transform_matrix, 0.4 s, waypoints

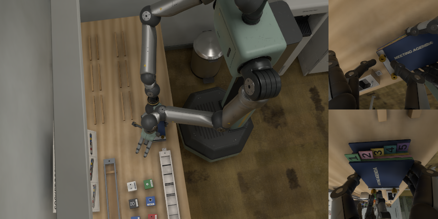R 469 91 30, 9 44 -89, -99 14 -3, 99, tips 0 -61 145, 23 54 147, 0 56 147, -23 55 147. L 513 175 67, 2 3 -100, -68 -74 -4, 33, tips 0 26 145, 23 -102 129, 0 -24 147, -23 -101 131. Base. Camera 551 625 1758, -8 -32 -94, -97 26 -1
right matrix: -0.113 -0.990 0.086 0.469 -0.886 0.139 0.441 0.091 -0.449 -0.027 -0.893 0.030; gripper: 0.099; thumb: 0.000 -0.061 0.145; index: 0.023 0.054 0.147; middle: 0.000 0.056 0.147; ring: -0.023 0.055 0.147
left matrix: 0.737 -0.676 0.024 0.513 -0.676 -0.736 0.034 0.175 -0.005 -0.041 -0.999 0.067; gripper: 0.033; thumb: 0.000 0.026 0.145; index: 0.023 -0.102 0.129; middle: 0.000 -0.024 0.147; ring: -0.023 -0.101 0.131
base: 0.000 0.000 0.000

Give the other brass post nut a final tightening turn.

right matrix: -0.095 -0.993 0.073 0.465 -0.891 0.118 0.439 0.092 -0.445 -0.023 -0.895 0.026; gripper: 0.084; thumb: 0.000 -0.030 0.145; index: 0.023 0.044 0.147; middle: 0.000 0.040 0.148; ring: -0.023 0.040 0.147
left matrix: 0.738 -0.675 0.022 0.513 -0.675 -0.737 0.032 0.176 -0.005 -0.038 -0.999 0.081; gripper: 0.032; index: 0.023 -0.103 0.130; ring: -0.023 -0.103 0.128
base: 0.000 0.000 -0.001
